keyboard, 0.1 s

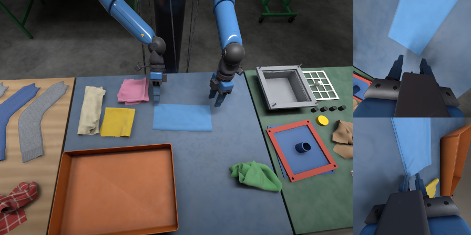R -56 663 378, -1 73 -68, -1 -68 -73, 20. L 212 632 356, -5 95 -30, -32 27 91, 47. Base. Camera 704, 5 92 39, 100 -6 0

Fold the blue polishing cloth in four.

L> a6 r1 s3 i1 q4 z2
